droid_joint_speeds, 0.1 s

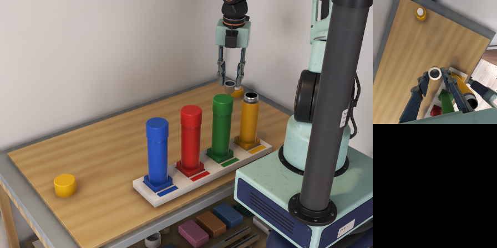R joints 54 40 45 101 -38 52 58, 509 -195 197, 5 -5 -100, -77 -64 -1, 38. Torso joints 422. Base. Camera -491 762 864, 67 -53 -52, -61 -79 1

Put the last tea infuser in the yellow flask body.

[0.69, -0.78, 0.62, 0.75, 0.14, -0.13, 0.03, 0.76, 0.012, 0.000, 0.000, 0.00]
